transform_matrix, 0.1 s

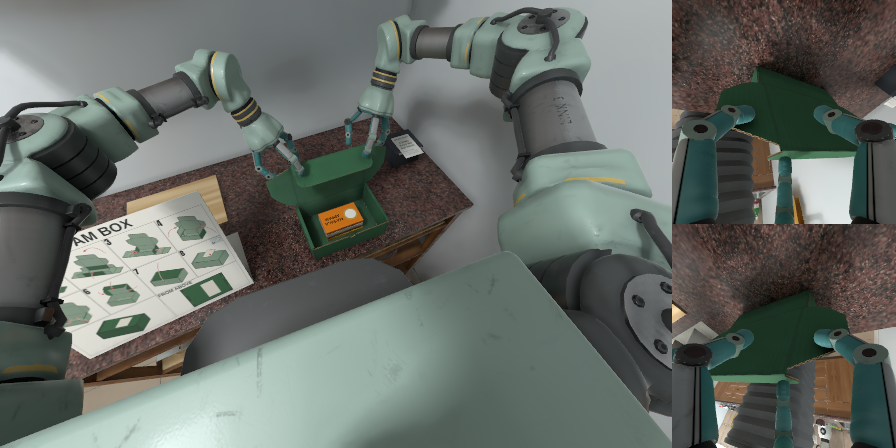R 548 -276 1039, -26 32 -91, -79 -62 1, 79, tips 0 -47 147, 41 23 146, -43 24 146. L 539 -56 1039, -23 -35 -91, 84 -55 0, 79, tips 0 47 147, 40 -23 147, -44 -24 147. Base. Head -20 59. Camera 91 -25 1479, 47 -17 -86, -34 -94 0
right matrix: 0.560 -0.786 -0.262 0.548 -0.715 -0.619 0.325 -0.276 -0.418 0.006 -0.909 1.039; gripper: 0.079; thumb: 0.000 -0.047 0.147; index: 0.041 0.023 0.146; middle: -0.043 0.024 0.146
left matrix: 0.497 0.836 -0.231 0.539 0.760 -0.548 -0.350 -0.056 -0.419 -0.001 -0.908 1.039; gripper: 0.079; thumb: 0.000 0.047 0.147; index: 0.040 -0.023 0.147; middle: -0.044 -0.024 0.147
base: 0.000 0.000 0.000
head: -0.349 1.035

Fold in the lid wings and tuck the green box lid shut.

right matrix: 0.433 -0.889 -0.148 0.537 -0.833 -0.457 0.311 -0.280 -0.345 -0.011 -0.939 1.035; gripper: 0.077; thumb: 0.000 -0.045 0.147; index: 0.037 0.022 0.146; middle: -0.043 0.025 0.146
left matrix: 0.363 0.924 -0.121 0.527 0.865 -0.382 -0.325 -0.052 -0.347 0.013 -0.938 1.035; gripper: 0.076; thumb: 0.000 0.043 0.146; index: 0.036 -0.020 0.146; middle: -0.042 -0.025 0.146
